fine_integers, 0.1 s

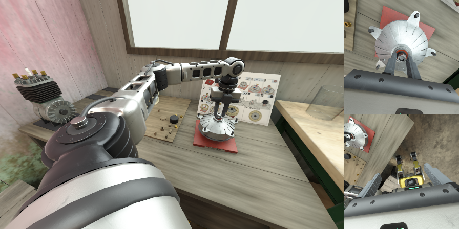R 340 25 488, 0 0 -100, 0 -100 0, 110. L 507 353 144, 0 1 -100, 79 -61 0, 26. Base. Head 60 35. Camera 85 76 450, 42 71 -57, 86 -51 0
34041,2507,48808,-31408,1,-8,11000,50689,35349,14379,-28177,-13783,-93,2611,0,0,0,10400,6022

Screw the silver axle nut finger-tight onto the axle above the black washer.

34047,2501,48801,-31408,0,-6,11000,50692,35350,14389,-28202,-13741,-102,19,1,-2,0,10381,6014
